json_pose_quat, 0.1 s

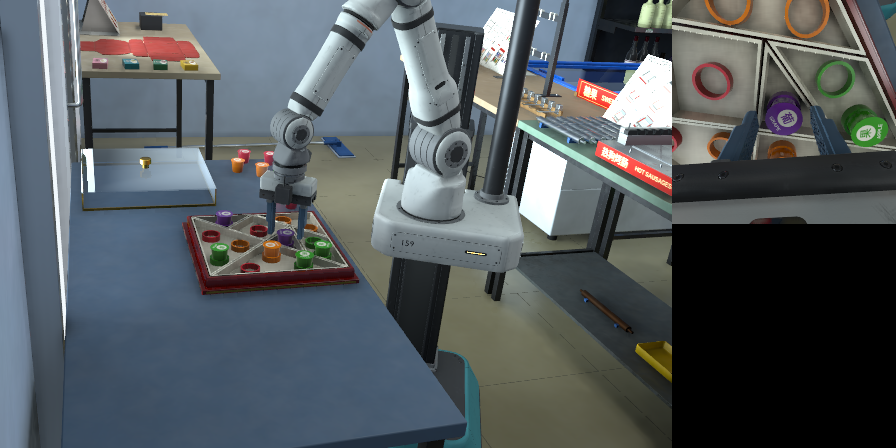R 316 -300 834, -1 0 -100, 7 100 0, 54. Base. Camera 1694 -30 1478, -91 -11 -40, -16 98 9
{"arm": {"position": [0.316, -0.300, 0.834], "rotation": [0.003, -0.036, -0.999, -0.002], "gripper": 0.054}, "base": [0.000, 0.000, 0.000]}

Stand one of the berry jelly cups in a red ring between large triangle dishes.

{"arm": {"position": [0.307, -0.301, 0.857]}, "base": [0.000, 0.000, 0.001]}
